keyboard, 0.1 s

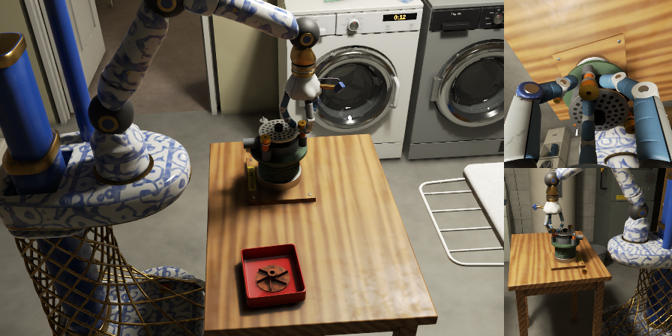R 98 797 1229, 0 100 0, -69 0 -72, 33, tips 0 -24 146, 23 13 146, -20 12 146. Base. Camera 1784, -3 61 79, 100 4 0

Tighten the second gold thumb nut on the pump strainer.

> q12 z2 index -1 0 0
